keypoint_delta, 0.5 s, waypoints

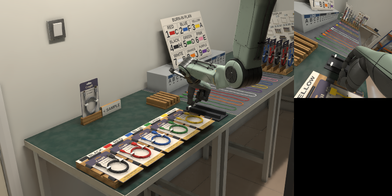R 208 637 1509, -12 99 10, 72 2 70, 4, tips 23 38 129, 24 69 131, 8 53 76, -13 50 68. Base. Camera 679, -1 37 93, 100 4 0

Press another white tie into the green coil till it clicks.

R455495401499500497492502491t501508497i501492496m500501499r500500500 B500500500
